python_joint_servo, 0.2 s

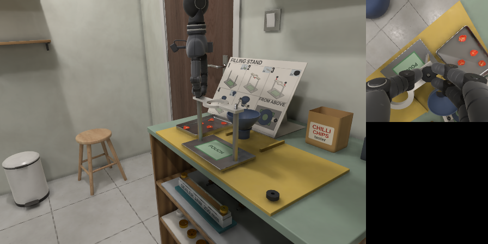R joints 109 23 -118 80 -72 20 120, 906 -153 206, 0 0 -100, 90 44 0, 15, tips 0 -20 176, 15 17 178, -15 19 178. Torso joints 726. Base. Camera 232 -606 386, 74 58 -34, 60 -80 -5
arm.servo_j([1.905, 0.402, -2.066, 1.399, -1.263, 0.355, 2.094])
arm.gripper.move(0.015)
arm.move_thumb(0.000, -0.020, 0.176)
arm.move_index(0.015, 0.017, 0.178)
arm.move_middle(-0.015, 0.019, 0.178)
torso.move(0.726)
base.move(0.000, 0.000, 0.000)

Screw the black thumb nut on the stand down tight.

arm.servo_j([1.905, 0.404, -2.063, 1.401, -1.265, 0.355, 2.095])
arm.gripper.move(0.001)
arm.move_thumb(0.000, -0.009, 0.172)
arm.move_index(0.015, 0.009, 0.175)
arm.move_middle(-0.015, 0.010, 0.175)
